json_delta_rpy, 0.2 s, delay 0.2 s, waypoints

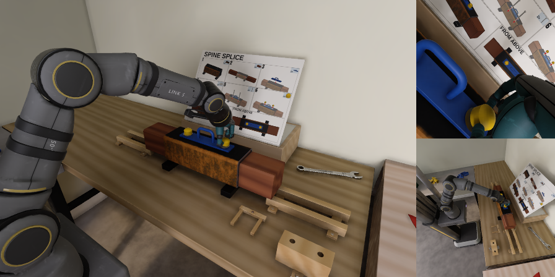R 595 -81 960, 0 0 -100, 100 0 0, 14, tips 15 21 90, 14 57 91, 6 37 53. Base. Camera 18 -418 1348, 72 50 -48, 57 -82 -2

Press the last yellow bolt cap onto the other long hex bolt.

{"arm": {"position": {"x": 0.1, "y": -0.1, "z": -4.2}, "rotation": {"roll": 0.0, "pitch": 0.1, "yaw": 0.0}, "grip": 0.00, "thumb": {"thumb_x": -0.7, "thumb_y": 6.9, "thumb_z": -2.8}, "index": {"index_x": 1.0, "index_y": -8.1, "index_z": -3.1}, "middle": {"middle_x": 0.0, "middle_y": 0.0, "middle_z": -0.1}}, "base": {"forward": 0.2, "left": 0.2, "turn_left": 0.0}}
